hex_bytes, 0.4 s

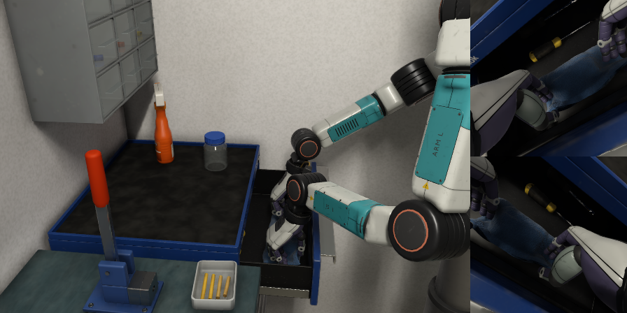R 149 730 1051, 35 92 -18, -92 37 11, 26, tips 15 27 122, 21 69 123, 4 67 123, -12 67 120, -28 70 108. L 129 730 895, 39 92 7, 92 -38 -12, 27, tips 15 -27 122, 21 -69 123, 4 -69 124, -13 -67 120, -28 -69 108. Camera 765, -1 45 89, 100 2 0

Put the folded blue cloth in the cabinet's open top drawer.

7FD7CB7F6800800800A1980580E8008028147FB8008107FC7FC82B8027FF80F8087FE8337F6800800800A0D80080080080B7E07FE8008008007FD7D27F78067D87FE
